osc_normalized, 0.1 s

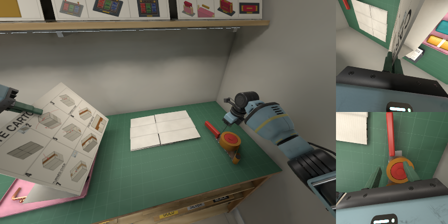R 609 -360 121, 15 8 -99, 50 -86 0, 60. L 518 456 341, 42 -43 -80, -7 86 -50, 3. Base. Camera 137 -5 625, 78 -4 -62, -6 -100 0

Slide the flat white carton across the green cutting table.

[0.012, 0.006, -0.019, 0.000, 0.000, 0.000, -0.09, 0.000, 0.000, 0.000, 0.000, 0.000, 0.000, 1.00, 0.000, 0.000, 0.000]
